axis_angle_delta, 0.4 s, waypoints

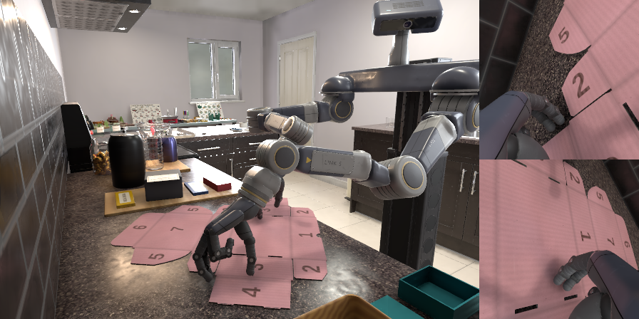R 519 -34 24, -8 -24 -97, 97 20 -13, 62, tips 15 8 124, 23 85 125, 6 86 125, -10 40 66, -22 39 60. L 751 181 20, 9 34 -94, -89 45 8, 63, tips 15 -8 124, 23 -86 125, 6 -86 125, -10 -40 66, -21 -39 60. Base. Camera 974 643 350, -47 -86 -22, -88 48 -2

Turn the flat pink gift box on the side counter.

right position: -0.1 0.0 -0.2; rotation: -0.45 0.75 0.48 1.0; gripper: 6.2; thumb: 0.0 0.0 0.0; index: 0.0 0.1 0.0; middle: 0.0 0.0 0.0; ring: 0.0 -0.1 0.0; little: 0.0 -0.1 0.0
left position: -2.6 2.6 0.0; rotation: 0.28 0.95 -0.14 0.6; gripper: 6.3; thumb: 0.0 0.0 0.0; index: 0.0 0.1 0.0; middle: 0.0 0.0 0.0; ring: 0.0 0.0 0.0; little: 0.1 0.0 -0.1
base: 0.0 0.0 0.0
